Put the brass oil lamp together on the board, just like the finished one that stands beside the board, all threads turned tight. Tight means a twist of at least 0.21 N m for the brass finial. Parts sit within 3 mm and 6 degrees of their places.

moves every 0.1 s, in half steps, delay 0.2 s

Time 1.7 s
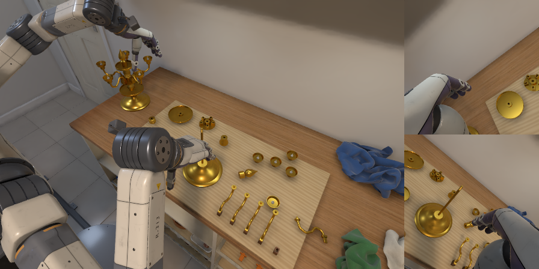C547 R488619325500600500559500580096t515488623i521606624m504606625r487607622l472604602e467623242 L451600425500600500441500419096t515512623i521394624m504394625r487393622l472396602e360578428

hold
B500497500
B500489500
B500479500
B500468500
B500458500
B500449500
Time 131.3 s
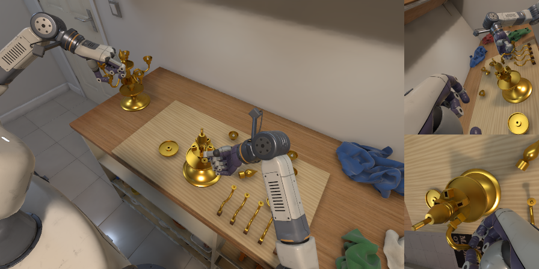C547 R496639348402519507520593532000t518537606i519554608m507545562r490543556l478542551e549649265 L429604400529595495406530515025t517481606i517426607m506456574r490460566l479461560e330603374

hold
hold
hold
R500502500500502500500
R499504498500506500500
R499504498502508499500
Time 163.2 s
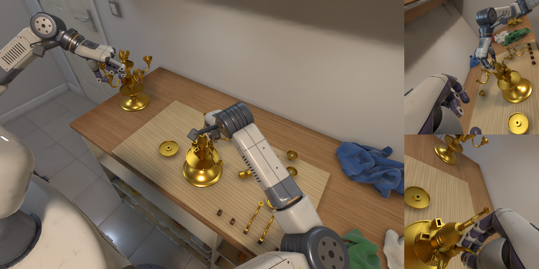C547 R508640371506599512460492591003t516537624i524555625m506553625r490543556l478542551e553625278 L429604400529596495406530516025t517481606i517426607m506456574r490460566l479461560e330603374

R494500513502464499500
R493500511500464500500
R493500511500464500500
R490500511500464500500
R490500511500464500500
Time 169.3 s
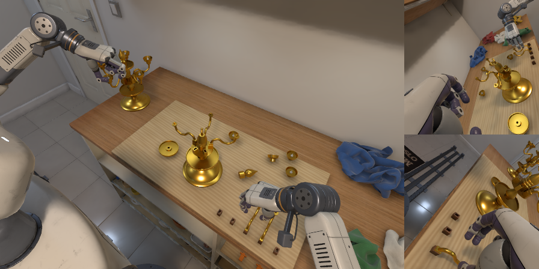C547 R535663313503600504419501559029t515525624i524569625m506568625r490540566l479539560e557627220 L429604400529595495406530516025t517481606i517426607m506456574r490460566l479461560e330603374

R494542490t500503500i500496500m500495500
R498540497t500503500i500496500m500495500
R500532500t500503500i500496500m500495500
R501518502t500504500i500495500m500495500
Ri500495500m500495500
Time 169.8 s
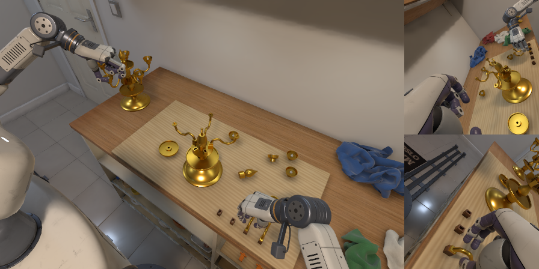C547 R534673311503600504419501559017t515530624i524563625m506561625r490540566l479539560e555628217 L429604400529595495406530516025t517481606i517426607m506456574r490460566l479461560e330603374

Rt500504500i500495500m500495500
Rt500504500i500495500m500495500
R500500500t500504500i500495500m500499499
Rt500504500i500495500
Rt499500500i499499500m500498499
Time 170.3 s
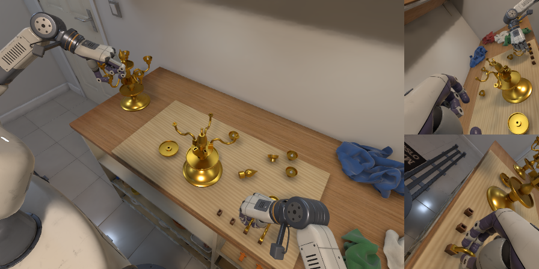C547 R534673311503600504419501559006t515534624i524556626m506555626r490540566l479539560e555628217 L429604400529595495406530516025t517481606i517426607m506456574r490460566l479461560e330603374

Rt500504499i499498499m500496499r500500499l500500499
Rt501509497i498496498m500494498r500500497l500500497
Rt501512496i499494498l501500497
Rm500495498r500500497l501501497
Ri499494498m500494498r500500497l501501497
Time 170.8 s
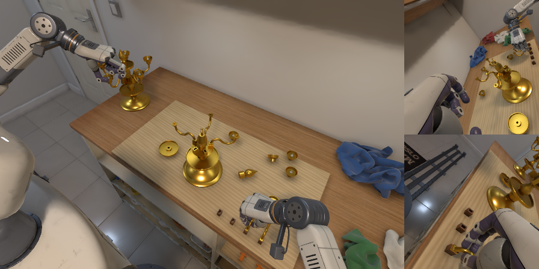C547 R534673311503600504419501559004t515536624i524555626m506555625r490540563l479539557e555628217 L429604400529595495406530516025t517481606i517426607m506456574r490460566l479461560e330603374

Rr500500497
Rr500500497l500500498
hold
Rm499494497r500501497l500500498
R500496500
R500478500500502500500
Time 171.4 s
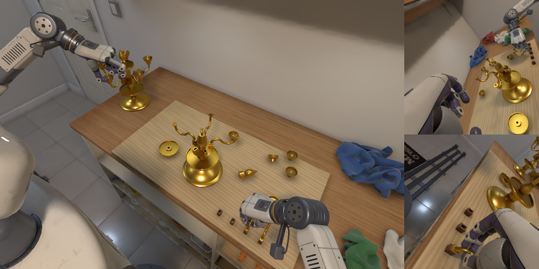C547 R534673311503600504419501559004t515536624i524555626m507554626r491540559l479540553e555628217 L429604400529595495406530516025t517481606i517426607m506456574r490460566l479461560e330603374

R499456503500506500500r499501499l500501499
R493452509503518501500
R487458517503530501500
R484464519502536499500r500502499l500501499
R485464521502536499500
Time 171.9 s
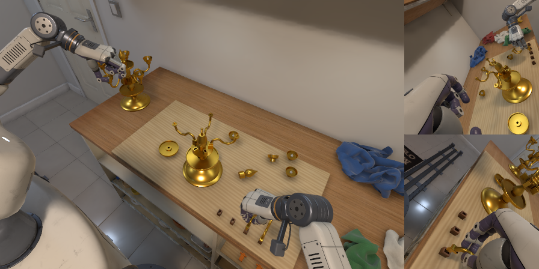C547 R533665312504600504425500566004t515536624i524555626m506554625r490541557l478541552e556626216 L429604400529595495406530516025t517481606i517426607m506456574r490460566l479461560e330603374

R485466521502538499500
R483466522502538499500
R483466522502538499500
R485466521502538499500
R485468521502538499500
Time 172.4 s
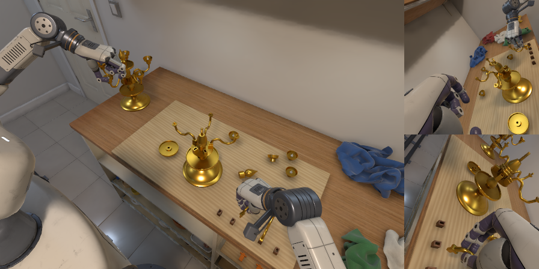C547 R529657318506600504450500587004t515536624i524555626m506554625r490543556l478542551e557624218 L429604400529596495406530516025t517481606i517426607m506456574r490460566l479461560e330603374

R485468521502538499500e510494532
R483470522502538499500e510498540
R484470524502538499500
R482472525502538499500
R482474525502540499500
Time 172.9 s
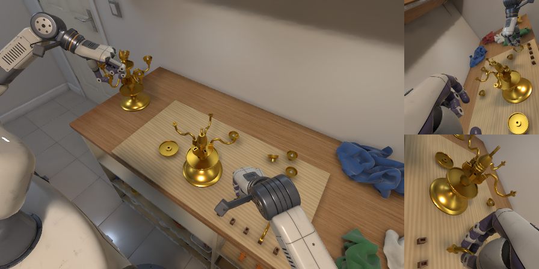C547 R525648323508600503482499598004t515536624i524555626m506554625r490543556l478542551e559624227 L429604400529596495406530516025t517481606i517426607m506456574r490460566l479461560e330604374

R479476527502538499500
R480476528501538497500
R478478529501538497500
R478480529499538498500
R476484530499538498500
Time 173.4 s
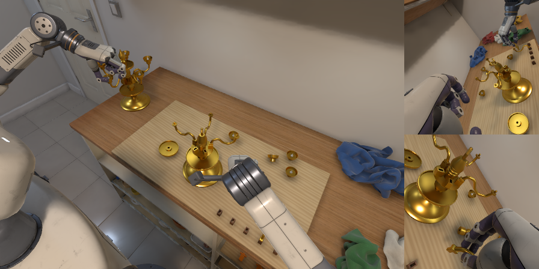C547 R521642330510600501516497599004t515536624i524555626m506554625r490543556l478542551e560625247 L429604400529596495406530516025t517481606i517426607m506456574r490460566l479461560e330604374

R477484532501538497500e489474591
R476486533501538497500e489460583
R476486533501538497500e484450582
R476488533499538498500e480450580
R476488533499538498500e477448574
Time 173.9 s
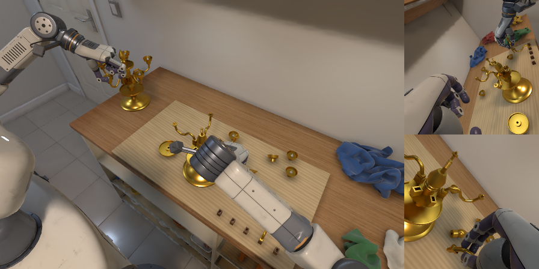C547 R514638339511599498551496586004t515536624i524555626m506554625r490543556l478542551e558618269 L429604400529596495406530516025t517481606i517426607m506456574r490460566l479461560e330603374

R476488533499538498500e473442572
R476488533499538498500e467426566
R476488533499538498500e464410557
R476486533501538497500t502510497m499493497e457410553
R476486533501538497500e454416548
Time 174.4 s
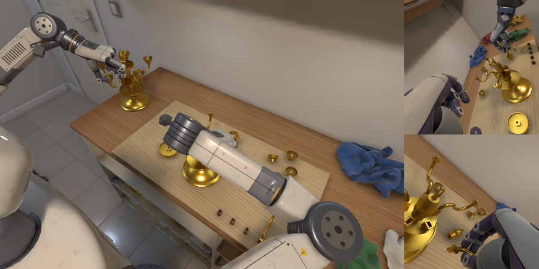C547 R508635347511599493577496564004t515536624i524555626m506554625r490543556l478542551e550601286 L429604400529596495406530516025t517481606i517426607m506456574r490460566l479461560e330603374

R476486533499538498500e451424546
R479488531499536498500e448438542
R480490528501532497500e452448536
R486500520502522499500e464468526
R491510512500514500500e479484515
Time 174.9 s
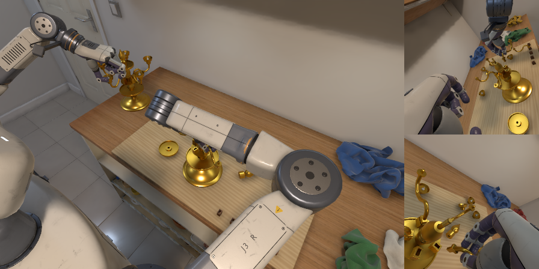C547 R502632355511599490593494536003t516536624i524555626m506553625r490543556l478542551e538583298 L429604400529596495406530516025t517481606i517426607m506456574r490460566l479461560e330603374

R498512504t500511497e489496509
hold
hold
hold
R501500502498498501500e500490496
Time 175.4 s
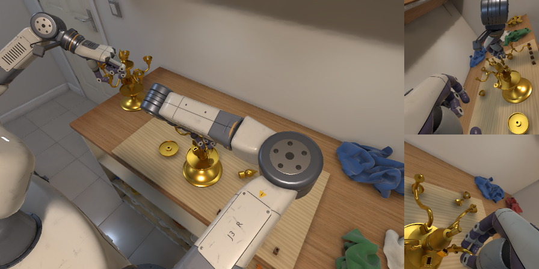C547 R501634357510599489595494530003t516535624i524555626m506553625r490543556l478542551e535581300 L429604400529596495406530516025t517481606i517426607m506456574r490460566l479461560e330603374

R501502502499494503500e500486493
R503502501499494503500e501484490
R503502501498494504500e501484490
R503502501498494504500
R501502502498494504500e501484490
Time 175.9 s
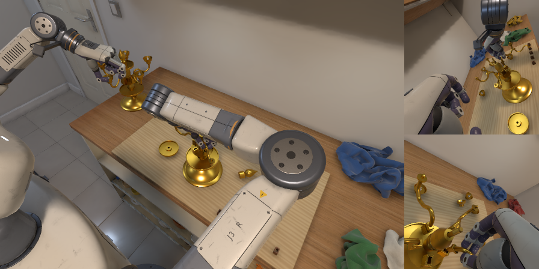C547 R502634357509599489594495533003t516535625i524555626m506553625r490543556l478542551e535578298 L429604400529595495406530516025t517481606i517426607m506456574r490460566l479461560e330603374

R503504501498494504500
R501502502498494504500e499482491
R501504502499494503500
R501504502499496503500e498484492
R501508502e496484493
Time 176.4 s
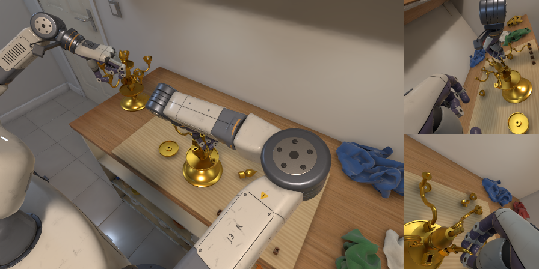C547 R502635357506599487592499539003t516535625i524555626m506553625r490543556l478542551e535575296 L429604400529595495406530516025t517481606i517426607m506456574r490460566l479461560e330603374

R500508500e494484494
R500506500500498500500e496492498
hold
R502498499500500500500t499511496i499495498
hold
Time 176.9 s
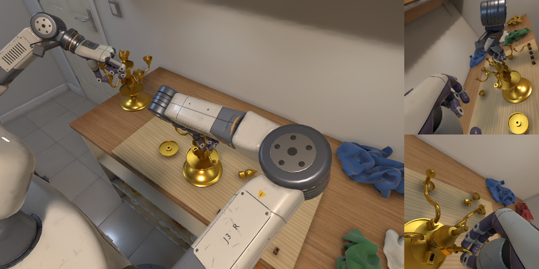C547 R502636357505599487591500541003t516535625i524555626m506553625r490543556l478542551e534572295 L429604400529595495406530516025t517481606i517426607m506456574r490460566l479461560e330604374

R500500500
hold
hold
R500506500
R498514501497500499500
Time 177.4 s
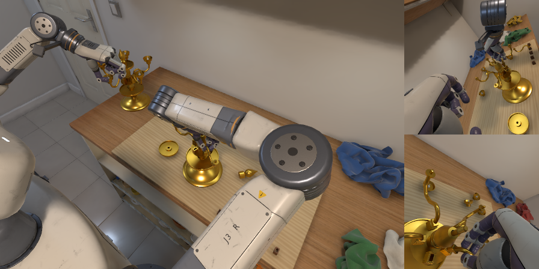C547 R502636357505599487592500540003t515535624i524554625m506553626r490543556l478542551e534572295 L429604400529595495406530516025t517481606i517426607m506456574r490460566l479461560e330604374

R498518501
R498516501496502498500
hold
hold
hold
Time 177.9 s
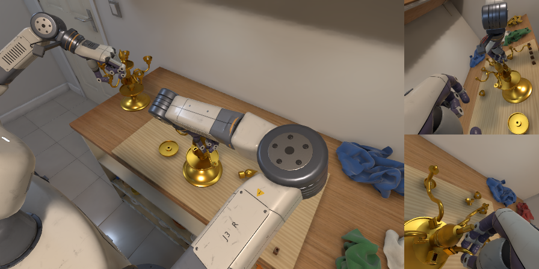C547 R502640357506599485592500539003t515535624i524554625m506553625r490543556l478542551e533574297 L429604400529596495406530516025t517481606i517426607m506456574r490460566l479461560e330604374

R503502501500492500500
R504500502500482500500
R507500503500474500500
R512500504500468500500
R513500506500466500500
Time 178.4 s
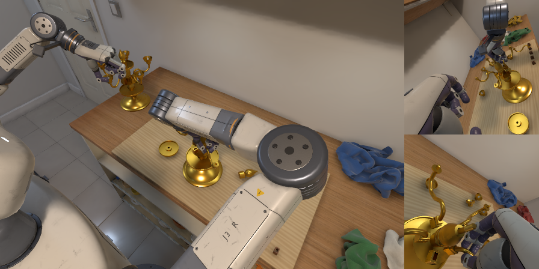C547 R503640358508599485587500549003t515535624i524554625m506553625r490543556l478542551e535574295 L429604400529595495406530516025t517481606i517426607m506456574r490460566l479461560e330604374

R512500509500464500500
R511500510500464500500e523500472
R511500510501464502500e522502471
R510500508501464502500t501510497m500493496e522504471
R508500509500464500500
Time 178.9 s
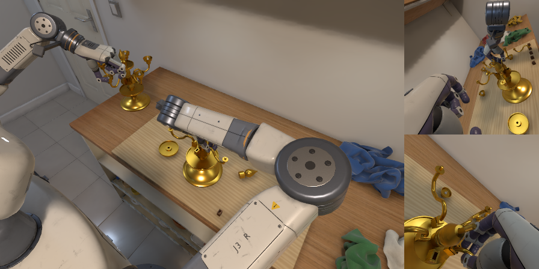C547 R505639360512599488570500571004t515535624i524554625m506553625r490543556l478542551e541575288 L429604400529595495406530516025t517481606i517426607m506456574r490460566l479461560e330603374

R509500511502464499500
R507500512502464499500
R507500512500464500500
R505500513500466500500
R505500513501466502500
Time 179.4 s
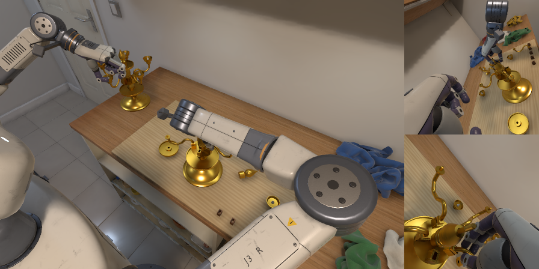C547 R507639362515599493544500590004t515535624i524554625m506553625r490543556l478542551e546578282 L429604400529595495406530516025t517481606i517426607m506456574r490460566l479461560e330603374

R504500514501464502500
R504500514500464500500e514510480
R503500512500464500500e511508484
R501500513500464500500e512514486
R501500513501464502500e512516486
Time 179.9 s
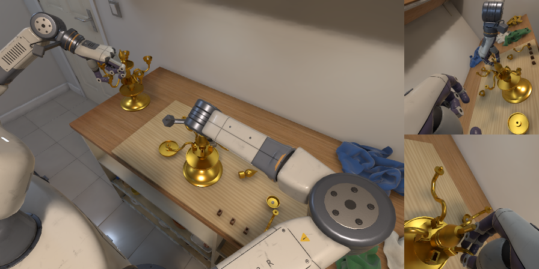C547 R509639366517599497514500599004t516535624i524554625m506553625r490543556l478542551e550581278 L429604400529595495406530516025t517481606i517426607m506456574r490460566l479461560e330603374

R499500514501464502500
R499500514500464500500
R498500513500464500500
R497500514500464500500
R496500512501464502500
